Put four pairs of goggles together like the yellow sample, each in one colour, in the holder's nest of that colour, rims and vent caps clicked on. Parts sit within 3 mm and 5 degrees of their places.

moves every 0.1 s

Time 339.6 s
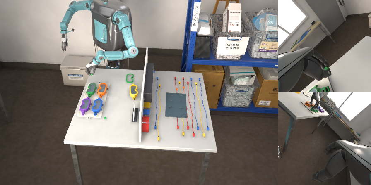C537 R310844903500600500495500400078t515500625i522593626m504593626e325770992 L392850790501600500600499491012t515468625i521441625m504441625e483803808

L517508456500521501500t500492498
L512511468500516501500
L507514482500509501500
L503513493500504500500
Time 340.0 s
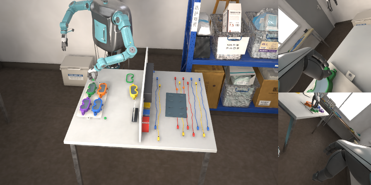C537 R310844903500600500495500400078t515500625i522593626m504593626e325770992 L397854775499600501595501469011t515468625i521441625m504441625e480799802

L501508498i500503499
Lt500494498i500502499m501503499
hold
hold
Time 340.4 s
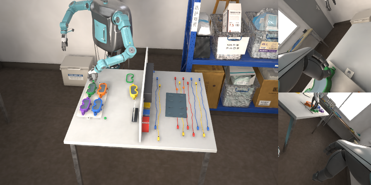C537 R310844903500600500495500400078t515500625i522593626m504593626e325770992 L397856775499600500595501468012t515468624i521441625m504441625e479799802

Lt500494499
hold
hold
hold
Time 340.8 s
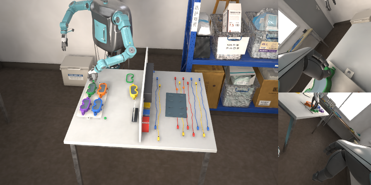C537 R310844903500600500495500400078t515500625i522593626m504593626e325770992 L397856775499600500595501468012t515468625i521441625m504440625e479799802

L499503499
L499505498500499500500
L499506498
L500506499500499500500
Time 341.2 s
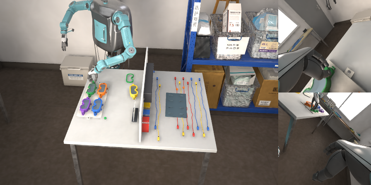C537 R310844903500600500495500400078t515500625i522593626m504593626e325770992 L397858774499600500595501469012t515468625i521441625m504440625e478800802

L500505500
L500504500
hold
hold
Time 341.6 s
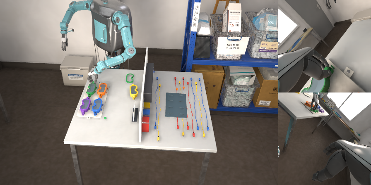C537 R310844903500600500495500400078t515500625i522593626m504593626e325770992 L397859774499600500595501469012t515468625i521441625m504440625e477800803

hold
hold
hold
Lt500497499i500501500m500502499
Lt501500500i500501500m500501500
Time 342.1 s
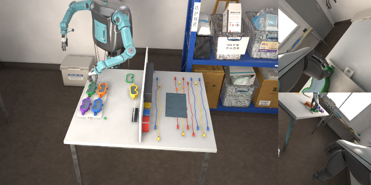C537 R310844903500600500495500400078t515500625i522593626m504593626e325770992 L397859774499600500595501469012t515468625i521441625m504440625e477800803

Lt500501500i500499500m500499500
Lt500502500i500498500m500498500
Lt500502500i500497500m500497500
Lt500503500i500497500m500497500
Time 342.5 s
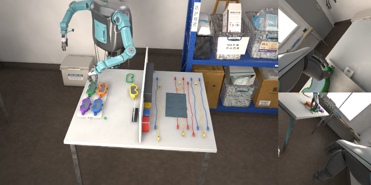C537 R310844903500600500495500400078t515500625i522593626m504593626e325770992 L397859774499600500595501469017t516470625i521439625m504438625e477800803

Lt500502500m500497500
Lt500501500
Lt500499500
Li500499501
L500497500t500504500i500494501m500495500
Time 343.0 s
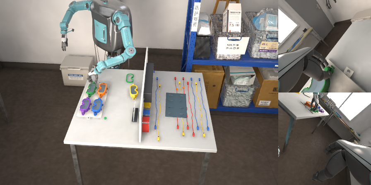C537 R310844903500600500495500400078t515500625i522593626m504593626e325770992 L397859774499600500595501469021t515471625i521436626m504435625e477800803

L500494500i500494500
L497492500499500499500
L491492501499500497500
L485494501499500495500
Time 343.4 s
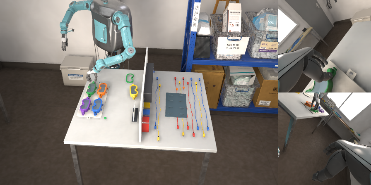C537 R310844903500600500495500400078t515500625i522593626m504593626e325770992 L395856775502600499595498469030t515476625i521431625m504431625e477800802

L481497502498500495500
L484501502498500496500
L492504502
L498506500
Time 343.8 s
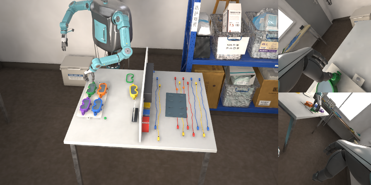C537 R310844903500600500495500400078t515500625i522593626m504593626e325770992 L390857775507600498595493470030t515476625i521430625m504431625e470800800

L501508500
L501511500t499500499
L502513500t499499499
L502516500
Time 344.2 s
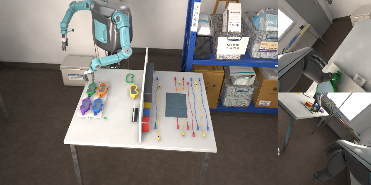C537 R310844903500600500495500400078t515500625i522593626m504593626e325770992 L390857775507600497595492470031t516477624i521430625m504431625e469800801

L502518500
L503519501t498498501
Lt497497501
L503514501
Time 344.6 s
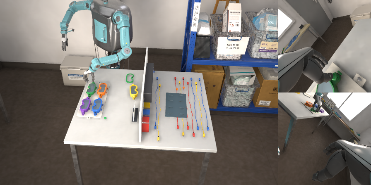C537 R310844903500600500495500400078t515500625i522593626m504593626e325770992 L389857775508600496595491470032t517478624i521430625m504431625e469800800

L504507501t496496501
L503499501
L502491501
L500488500
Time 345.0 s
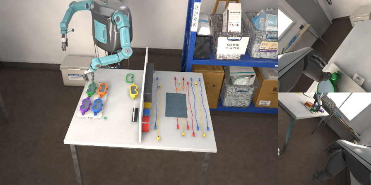C537 R310844903500600500495500400078t515500625i522593626m504593626e325770992 L390855775508600497595492470028t513474625i521430625m504431625e470800800

Lt501501500
hold
L501500500
hold
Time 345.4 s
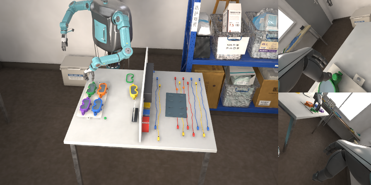C537 R310844903500600500495500400078t515500625i522593626m504593626e325770992 L390854775507600498595493470029t514475625i521430625m504431625e471799800

hold
hold
L501499510501502500500
L503498522501504500500
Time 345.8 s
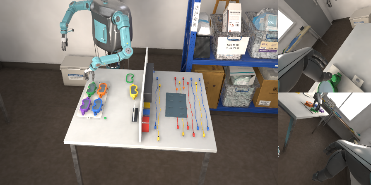C537 R310844903500600500495500400078t515500625i522593626m504593626e325770992 L391853778507600498594493468030t514475625i521430625m504431625e471799800

L505496536501507501500
L507495545501509502500
L508494552501511502500
L508494554501512501500
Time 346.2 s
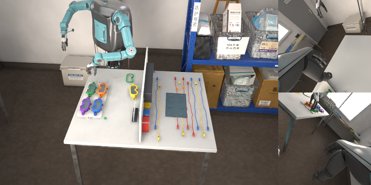C537 R310844903500600500495500400078t515500625i522593626m504593626e325770992 L393851797504600498589495455030t514475625i521430625m504431625e479800803

L508493556502512501500
L509493556502512501500
L509494556502512501500
L509494555501511502500
